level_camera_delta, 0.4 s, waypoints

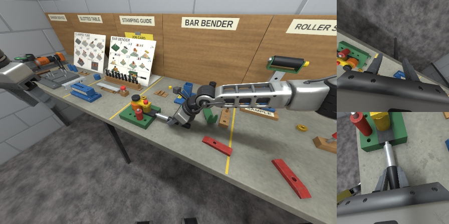R 15 379 361, -52 82 26, 46 0 89, 25. L -397 213 279, 2 99 16, -99 0 12, 55. Base. Head -3 42. Camera 411, 0 67 74, 100 0 0

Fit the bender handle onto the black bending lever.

R489499503500500500475 L500500500500500500500 B500500500 E497499
